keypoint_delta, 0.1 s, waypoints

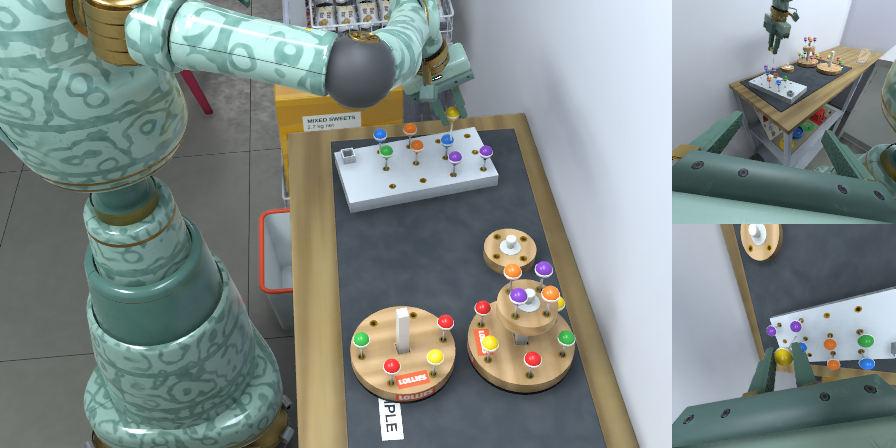R 147 918 1097, 34 94 5, -93 34 -13, 23. L -274 897 1389, 71 35 -61, -69 22 -69, 110. Base. Camera 1095, -4 73 68, 100 6 0

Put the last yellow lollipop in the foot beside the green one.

R478506450494503497503499499 L500500500501501500501500500 B500500500
